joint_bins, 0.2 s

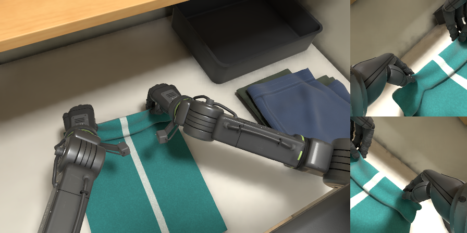R joints 11 18 -44 95 -20 -49 59, 514 -63 51, 31 10 -95, 95 1 31, 0, tips 13 32 105, 18 43 106, 3 43 106, -10 39 103, -23 39 92. L joints 11 22 -38 93 -1 -37 37, 530 89 51, 28 -16 -95, -93 21 -31, 0, tips 14 -32 105, 19 -45 106, 3 -43 106, -11 -39 102, -23 -40 92. Torso joints 841. Base. Camera 130 184 737, 41 -35 -84, -49 -87 13

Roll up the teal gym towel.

108 122 136 126 70 150 161 0 128 128 128 128 128 128 128 128 128 128 128 128 128 128 128 103 114 150 127 89 166 137 0 128 127 128 128 128 128 128 128 128 128 128 128 128 128 128 128 128 128 128
